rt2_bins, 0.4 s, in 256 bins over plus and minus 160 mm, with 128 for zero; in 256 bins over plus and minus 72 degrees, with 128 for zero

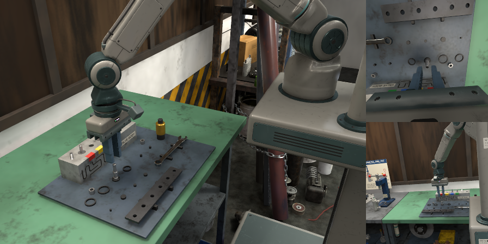R 451 434 90, -1 0 -100, -1 100 0, 20. Base. Camera -16 968 556, 40 -79 -47, -89 -45 0

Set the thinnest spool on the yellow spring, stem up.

0 128 128 107 128 128 128 209 128 128 128
